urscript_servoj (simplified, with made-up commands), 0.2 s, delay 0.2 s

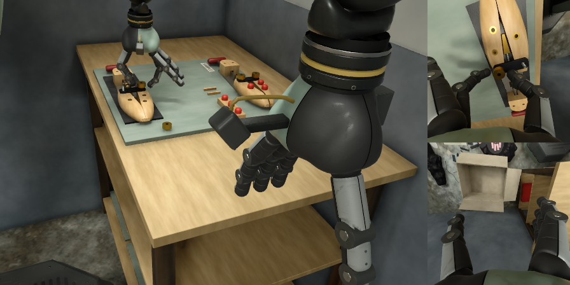R joints 6 120 -20 106 -67 25 14, 376 -570 221, 0 0 -100, 0 100 0, 126, tips 0 -75 145, 23 74 147, 0 74 147, -23 74 147. L joints 99 32 -113 124 -72 -3 160, 407 143 70, -2 1 -100, -94 35 2, 29, tips 0 24 144, 23 -103 129, 0 -22 146, -23 -102 129. Torso joints 747. Base. Camera 181 -767 467, 38 76 -53, 91 -41 6
right: servoj([0.0979, 2.0863, -0.3566, 1.8555, -1.1769, 0.4297, 0.2531])
right: rq_move(0)
right: set_thumb([0.000, -0.075, 0.145])
right: set_index([0.023, 0.074, 0.147])
right: set_middle([0.000, 0.074, 0.147])
right: set_ring([-0.023, 0.074, 0.147])
left: servoj([1.7333, 0.5554, -1.9728, 2.1666, -1.2541, -0.0510, 2.7918])
left: rq_move(196)
left: set_thumb([0.000, 0.024, 0.144])
left: set_index([0.023, -0.103, 0.129])
left: set_middle([0.000, -0.022, 0.146])
left: set_ring([-0.023, -0.102, 0.129])
set_torso([0.747])
set_base([0.000, 0.000, 0.0000])

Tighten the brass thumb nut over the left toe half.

left: servoj([1.7341, 0.5564, -1.9725, 2.1665, -1.2526, -0.0492, 2.7574])
left: rq_move(202)
left: set_thumb([0.000, 0.022, 0.144])
left: set_middle([0.000, -0.020, 0.146])
left: set_ring([-0.023, -0.102, 0.130])
set_base([0.000, 0.000, -0.0003])
